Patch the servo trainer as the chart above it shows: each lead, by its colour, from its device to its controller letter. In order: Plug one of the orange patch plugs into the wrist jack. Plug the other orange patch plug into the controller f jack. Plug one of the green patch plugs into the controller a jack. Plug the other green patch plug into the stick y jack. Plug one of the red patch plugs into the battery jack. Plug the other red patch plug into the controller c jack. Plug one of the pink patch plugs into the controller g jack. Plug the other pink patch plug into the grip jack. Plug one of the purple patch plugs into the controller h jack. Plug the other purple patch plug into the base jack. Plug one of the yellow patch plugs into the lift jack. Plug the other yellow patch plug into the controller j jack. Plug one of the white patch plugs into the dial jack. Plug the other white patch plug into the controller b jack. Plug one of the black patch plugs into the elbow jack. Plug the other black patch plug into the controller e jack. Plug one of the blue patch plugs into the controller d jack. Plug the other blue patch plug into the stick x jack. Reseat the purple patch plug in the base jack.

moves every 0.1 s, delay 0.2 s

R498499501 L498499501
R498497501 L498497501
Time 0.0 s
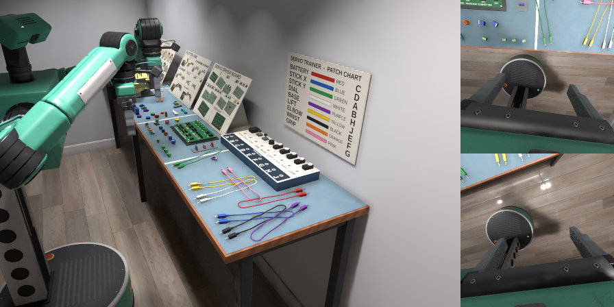C527 R425593473500600500533500406110e386579401 L428592559500600500532500405110e391572636

R499492501e501493500 L499492501e501494499
R499485500e500485500 L499485500e501486499
R498478500e500479500 L498479500e501479499
R497473501e501476501 L497474500e500476498
R498470501e502474502 L498470501e500475498
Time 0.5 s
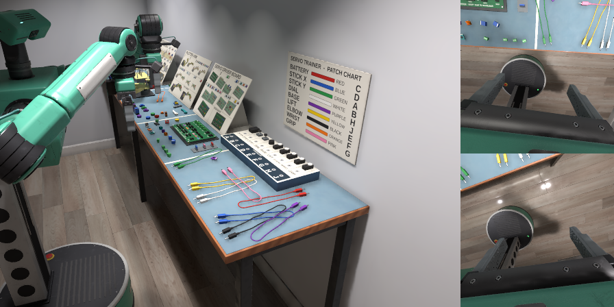C527 R425587473500600500533500406110e386574401 L428586559499600500532500405110e391567636

R499472501e501475501 L499472501e500476498
R499476501e501477501 L499476501e500478499
R499478501e501478501 L499478501e501479499
R499478501e501478500 L498478501e501479499
R498476501e500477500 L498477501e501478499
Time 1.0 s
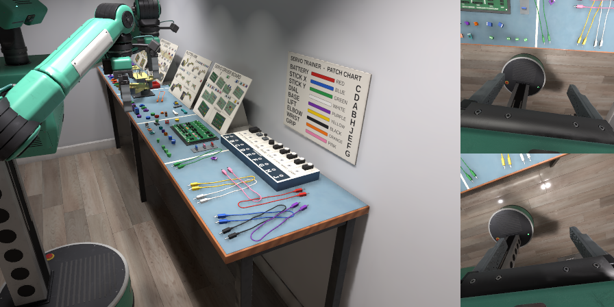C527 R425574473499600500533500406110e387561402 L428573559499600500532500405110e391554636

R498476501e500478500 L498477501e501479499
R498476500e501478500 L498477500e501479498
R499476500e501477500 L498476500e501478498
R499479501e500478500 L499478501e501478499
R498484501e500481499 L499484501e501482501
